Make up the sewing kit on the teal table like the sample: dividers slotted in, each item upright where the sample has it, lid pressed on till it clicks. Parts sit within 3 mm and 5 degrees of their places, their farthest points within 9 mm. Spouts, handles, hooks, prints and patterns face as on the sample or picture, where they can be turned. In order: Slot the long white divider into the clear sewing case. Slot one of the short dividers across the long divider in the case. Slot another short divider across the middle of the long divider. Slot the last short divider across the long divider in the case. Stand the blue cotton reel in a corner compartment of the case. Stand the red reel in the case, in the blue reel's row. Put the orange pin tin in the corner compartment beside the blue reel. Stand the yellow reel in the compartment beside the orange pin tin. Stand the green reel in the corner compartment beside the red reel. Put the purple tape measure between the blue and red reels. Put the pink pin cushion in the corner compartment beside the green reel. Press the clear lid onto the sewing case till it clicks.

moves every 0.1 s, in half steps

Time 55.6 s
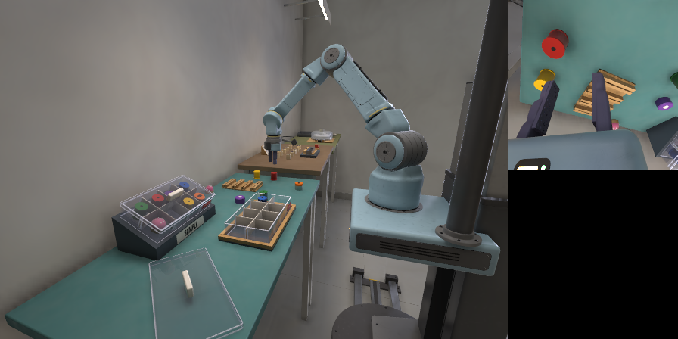C515 R522571529500600499531499405043e579467504

R512544554
R502538520
R499522503
hold
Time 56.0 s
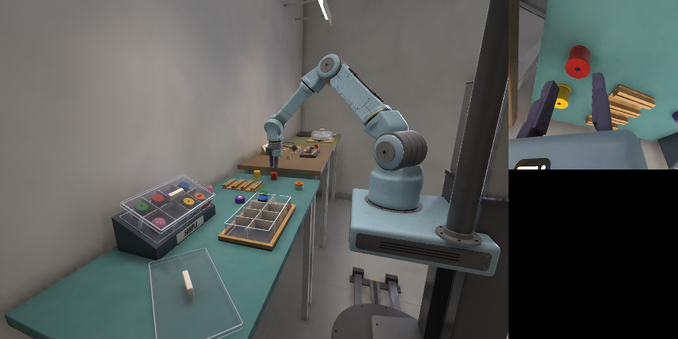C515 R523579536500600499531499405043e577473510

hold
R500500500
R500502500
R498512501
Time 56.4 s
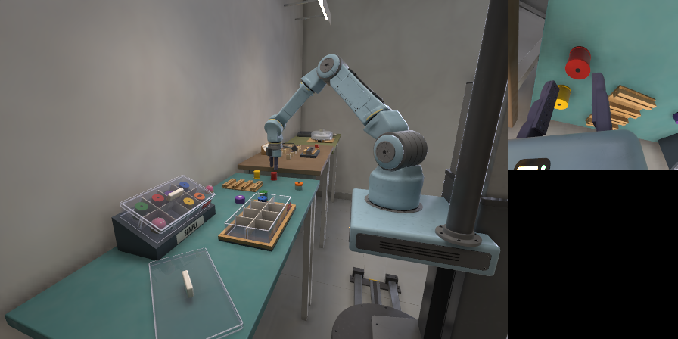C515 R523579536500600500531500405043e577473510

R497524502
R498536501e496522516
R500540500
R499532503
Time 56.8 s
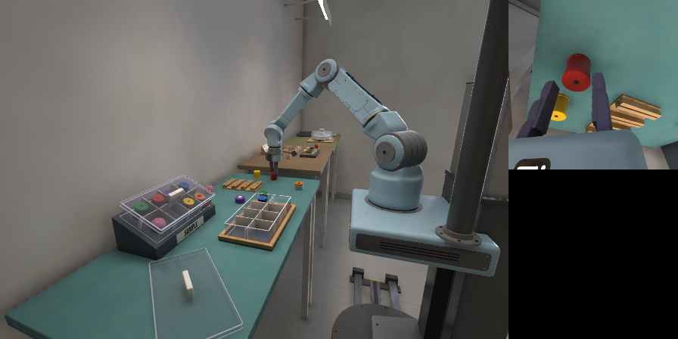C515 R523586537500600500531500405043e576478513

R498520504
R499510503
R499504503
hold
